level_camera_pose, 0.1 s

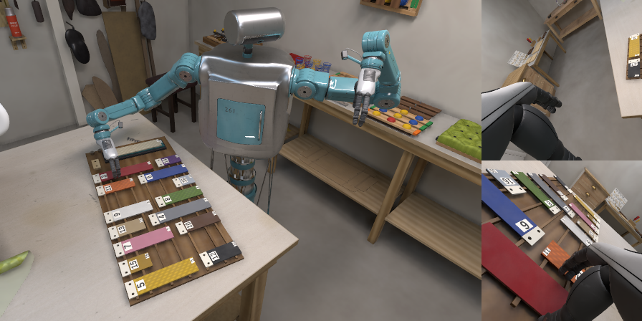R -484 894 1118, 0 100 0, 48 0 -88, 69, tips 15 5 125, 21 89 126, 4 89 125. L 397 486 951, 0 100 0, 22 0 98, 96, tips 15 12 123, 21 -106 124, 4 -106 125. Base. Camera 937, 3 59 81, 100 -5 0
R379723530500600500548500412069t500500500i500500500m500500500 L599622488500600500522500598096t500500500i500500500m500500500 B500500500

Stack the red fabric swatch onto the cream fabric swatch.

R379724530500600500548500412067t500502500i500498500m500497500
